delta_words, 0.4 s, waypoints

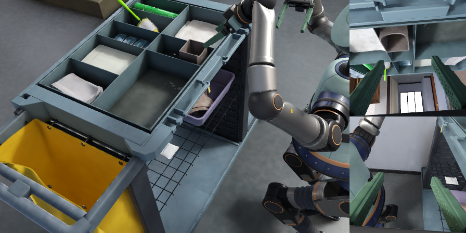R 344 788 1102, -45 37 -81, -86 5 50, 80. L 52 686 945, -60 72 36, -51 0 -86, 80. Camera 1904, -8 74 66, 99 11 0

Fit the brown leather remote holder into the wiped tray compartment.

done
